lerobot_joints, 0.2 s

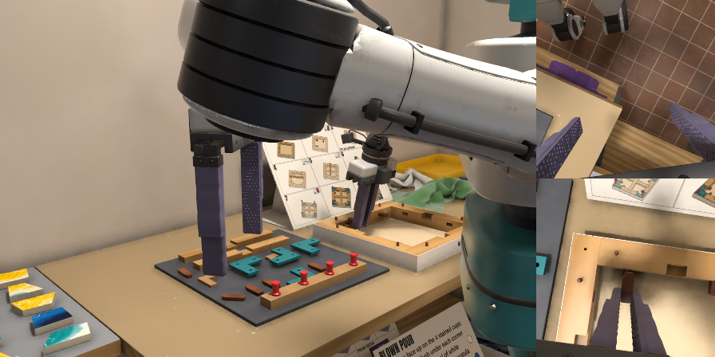R joints 77 104 -96 108 -102 61 43, 329 -578 42, 19 -13 -97, -57 -82 0, 15. L joints 108 40 -89 109 107 -97 71, 405 151 241, 0 0 -100, 0 100 0, 128. Torso joints 355. Base. Camera 206 727 458, 26 -94 -23, -97 -26 -2
{"right_j1.pos": 77.0, "right_j2.pos": 104.0, "right_j3.pos": -95.9, "right_j4.pos": 108.1, "right_j5.pos": -102.2, "right_j6.pos": 61.3, "right_j7.pos": 42.6, "right_grip.pos": 12, "left_j1.pos": 108.0, "left_j2.pos": 39.9, "left_j3.pos": -89.2, "left_j4.pos": 109.4, "left_j5.pos": 107.2, "left_j6.pos": -96.9, "left_j7.pos": 70.6, "left_grip.pos": 100, "t1.pos": 355.3, "forward.pos": 0.0, "left.pos": 0.0, "turn_left.pos": 0.0}

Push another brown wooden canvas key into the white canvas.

{"right_j1.pos": 76.1, "right_j2.pos": 103.0, "right_j3.pos": -97.1, "right_j4.pos": 107.2, "right_j5.pos": -102.9, "right_j6.pos": 59.1, "right_j7.pos": 43.2, "right_grip.pos": 0, "left_j1.pos": 108.0, "left_j2.pos": 40.0, "left_j3.pos": -89.2, "left_j4.pos": 109.4, "left_j5.pos": 107.2, "left_j6.pos": -96.9, "left_j7.pos": 70.6, "left_grip.pos": 100, "t1.pos": 355.4, "forward.pos": 0.0, "left.pos": 0.1, "turn_left.pos": 0.0}
